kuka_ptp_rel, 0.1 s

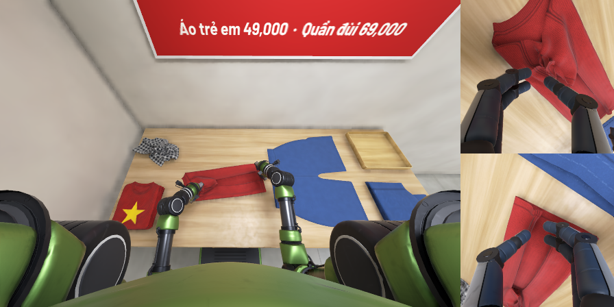R joints 0 -16 114 33 -48 130, 491 -171 878, 34 4 -94, -76 -57 -30, 19, tips 0 -18 145, 12 17 147, -12 17 147. L joints 1 -34 129 34 -49 126, 364 173 891, 30 -3 -95, 75 -61 25, 19, tips 0 19 146, 12 -17 147, -12 -17 146. Torso joints 686. Base. Head 0 57. Camera 102 0 1678, 54 0 -84, 0 -100 0

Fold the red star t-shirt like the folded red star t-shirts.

R: PTP_REL {A1 -0.15, A2 -0.01, A3 0.00, A4 -0.35, A5 0.14, A6 0.16}
R: GRIP(18.4)
L: PTP_REL {A1 -0.03, A2 0.00, A3 0.02, A4 -0.05, A5 -0.02, A6 0.07}
